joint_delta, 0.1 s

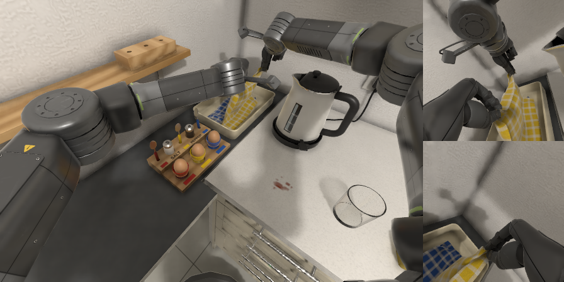R joints 109 33 -121 58 69 -51 70, 721 -354 187, 23 -6 -97, 84 -48 23, 0, tips 15 41 125, 23 52 126, 7 49 125, -10 43 56, -22 42 51. L joints 93 -10 -93 61 33 -50 72, 618 -224 188, 44 -21 -87, -80 35 -49, 0, tips 15 -40 125, 24 -51 126, 6 -51 125, -10 -43 56, -22 -41 51. Torso joints 332. Base. Head -11 46. Camera 81 -19 521, 67 -14 -73, -20 -98 0

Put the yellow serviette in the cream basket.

R480473503462507485509501t503522491i497488495m498490494r500500500l501499501 L495500496479531522455500t502478490i497510496m499509495r500500500l501500501 B500500500 E500501
